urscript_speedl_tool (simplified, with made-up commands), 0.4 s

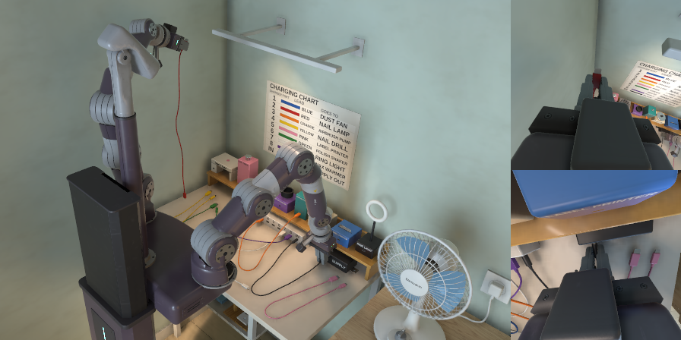R 283 1125 1302, 17 97 18, 72 0 -70, 9. L -226 479 1615, 39 42 82, 87 11 -47, 15. Base. Camera 1154, 2 51 86, 100 -4 0

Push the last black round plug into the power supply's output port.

right: speedl(in_tool([0.011, 0.000, 0.002, 0.00, 0.00, 0.00]), a=5)
right: rq_move(255)
left: speedl(in_tool([0.000, 0.000, -0.002, 0.00, 0.00, 0.00]), a=5)
left: rq_move(255)
set_base([0.000, 0.000, 0.000])
